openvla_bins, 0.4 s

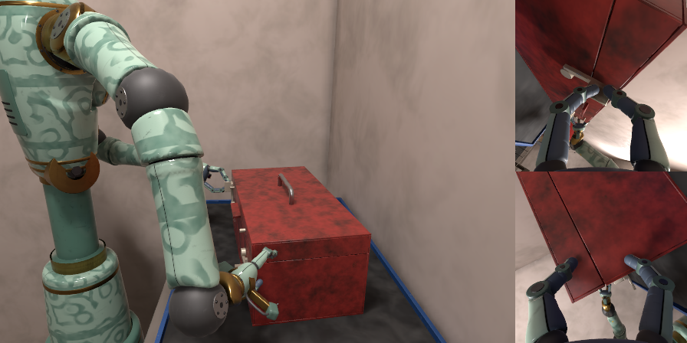R 13 155 552, 47 0 88, -41 89 21, 44, tips 0 -28 96, 0 27 97. L -78 32 867, 89 36 -28, 37 -93 -3, 3, tips 0 7 96, 0 -7 96. Camera 431, 0 -95 -30

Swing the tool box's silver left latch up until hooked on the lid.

127 127 133 128 128 128 135 128 128 128 128 128 128 129 130 120 129 128 128 9 128 128 128 128 129 128
